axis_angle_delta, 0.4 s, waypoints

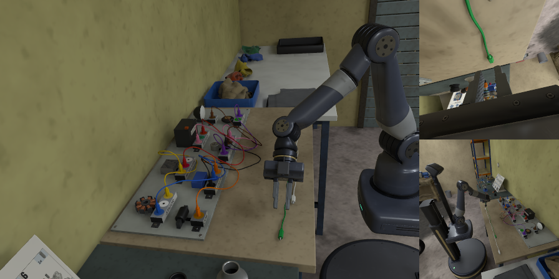R 428 320 60, 3 74 -68, -100 1 -2, 21. Base. Camera 372 1089 684, 26 -85 -46, -96 -24 -11

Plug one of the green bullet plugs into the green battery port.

position: -0.1 5.2 -4.3; rotation: 0.79 0.44 -0.42 3.5
base: 0.0 0.0 0.0
